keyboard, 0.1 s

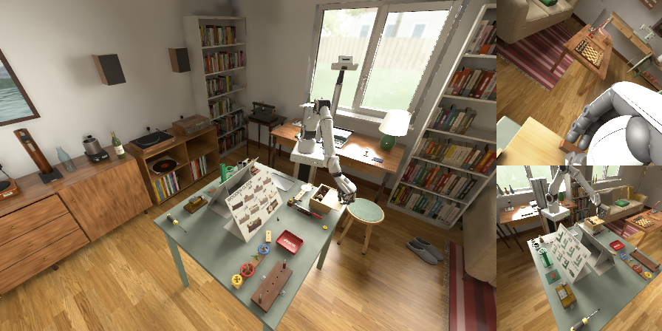R 621 969 1020, -3 100 -2, 77 1 -64, 12, tips 21 49 177, 34 82 179, 9 83 178, -15 60 80, -32 59 73. Base. Camera 1064, -1 56 83, 100 1 0

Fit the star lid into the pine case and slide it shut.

> a4 w3 z3 thumb 0 -2 0 index 0 2 0 middle 0 1 0
